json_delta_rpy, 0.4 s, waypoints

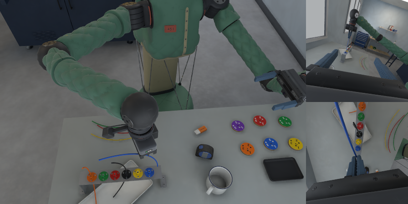R 888 -383 293, 0 -2 -100, -99 -13 0, 3. L 821 65 355, -3 -100 -7, -100 3 8, 110. Camera 1207 -436 942, -60 17 -78, 27 96 0

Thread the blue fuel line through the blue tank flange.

{"right": {"position": {"x": 3.1, "y": -24.3, "z": -5.5}, "rotation": {"roll": 0.0, "pitch": 0.0, "yaw": 0.1}, "grip": 0.06}, "left": {"position": {"x": 0.2, "y": 0.0, "z": 0.0}, "rotation": {"roll": -0.1, "pitch": -0.1, "yaw": 0.0}}}
